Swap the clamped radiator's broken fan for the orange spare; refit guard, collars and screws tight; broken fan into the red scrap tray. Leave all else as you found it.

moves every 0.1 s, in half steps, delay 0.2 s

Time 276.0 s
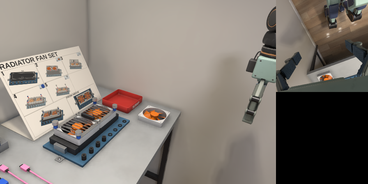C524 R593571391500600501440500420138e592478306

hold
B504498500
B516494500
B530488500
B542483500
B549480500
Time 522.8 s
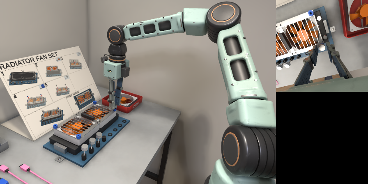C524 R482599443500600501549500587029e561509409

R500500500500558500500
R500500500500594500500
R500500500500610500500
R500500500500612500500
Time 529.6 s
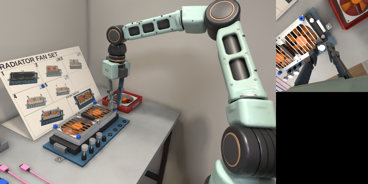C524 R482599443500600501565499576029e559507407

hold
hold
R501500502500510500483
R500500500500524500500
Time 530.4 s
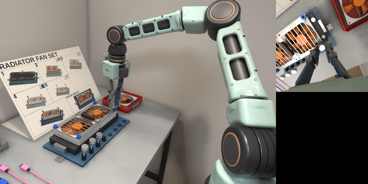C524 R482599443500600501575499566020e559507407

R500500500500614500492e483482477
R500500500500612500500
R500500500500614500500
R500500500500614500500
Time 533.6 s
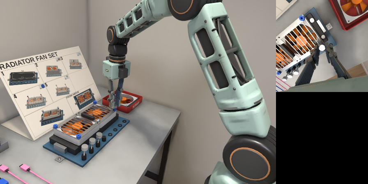C524 R482599443500600501572500570019e527495376

R500500500500480500500
R500500500500454500500
R501500502500426500500
R500500500500412500500
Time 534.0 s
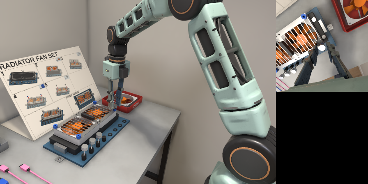C524 R482599443500600501563500578029e528495376

R500500500500412500500e519498516
R500500500500412500500
R501500502500418500500
R500500500500450500500
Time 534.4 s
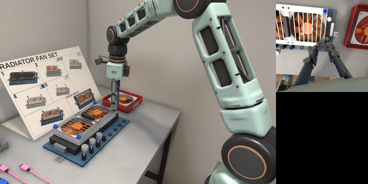C524 R482599443500600501503499600029e531494379

R499500498500482500500
hold
hold
R500500500500510500479
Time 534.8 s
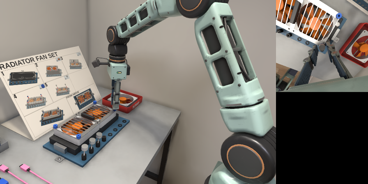C524 R482599443500600501472499596029e533494380

R500500500500522500500
R500500500500548500500
R500500500500574500500
R498500501500586500500
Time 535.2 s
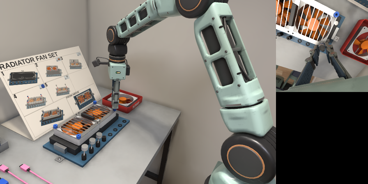C524 R482599443500600501484499599020e532494380

R500500500500588500500
R500500500500588500500
R500500500500584500500
R500500500500554500500e497500497
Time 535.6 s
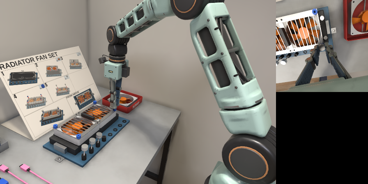C524 R482599443500600501546499589019e529495377

hold
hold
hold
R500500500500502500511
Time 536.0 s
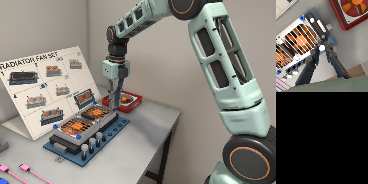C524 R482599443500600501571499571019e528495376

hold
hold
hold
R500498500500482500500
R500496500500452500500
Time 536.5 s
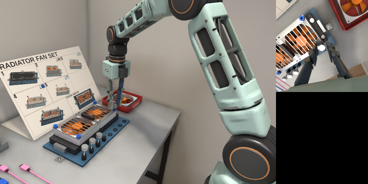C524 R482599443500600501571499570030e528495376

R500494500500422500500
R500492500500402500500
R500492500500392500500
R501492502500390500500
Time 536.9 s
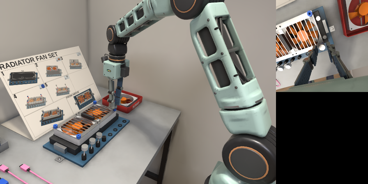C524 R482598443500600501544499590030e529494377

R500492500500390500500
R500490500500388500500
R500490500500388500500
R500492500500390500500
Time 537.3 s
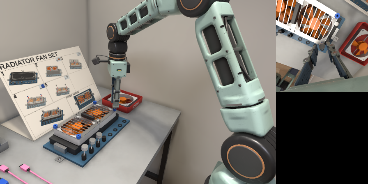C524 R482596443500600501464499593030e533494380

R499492498500390500500e523500515
R500492496500390500500e523500515
R500492494500390500500e519498512
R496492491500390500500e519498510
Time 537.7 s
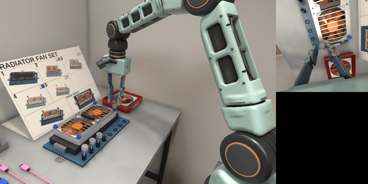C524 R481594443499600501406499534030e538493382

R498494488500400500500
R496496484502418499500
R492498467503426501500
R485498442501420502500
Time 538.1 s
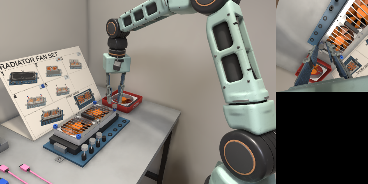C524 R481593441499600501411500455030e542493384

R482500423503410501500
R478500414504398500500
R478500408504392500500
R477500406504390500500
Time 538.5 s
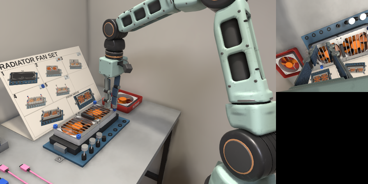C524 R478592430498600502454501411030e545490380

R480500407504390500500
R479500405504390500500e515490482
R478500414504398500500
R481502428504414500500
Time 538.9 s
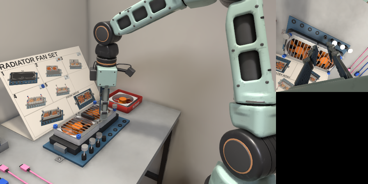C524 R473593409495600504535505406030e548486372

R486510445504436499500
R492522467502462499500
R494534485500480500500
R497540497
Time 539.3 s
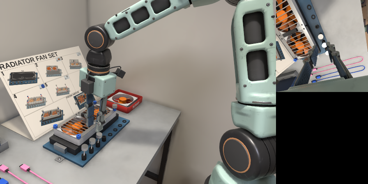C524 R469593393494600505585508448030e549484370

R496532500
R498516501
hold
hold
